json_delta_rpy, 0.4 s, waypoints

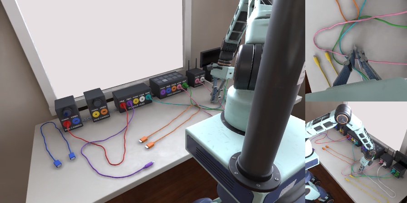R 406 -262 803, -3 26 -97, 99 10 0, 10. Base. Camera -208 390 1303, 79 -36 -50, -46 -88 -10

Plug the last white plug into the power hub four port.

{"arm": {"position": {"x": 6.2, "y": 117.6, "z": 68.1}, "rotation": {"roll": 0.0, "pitch": 0.0, "yaw": -21.6}, "grip": 0.00}}
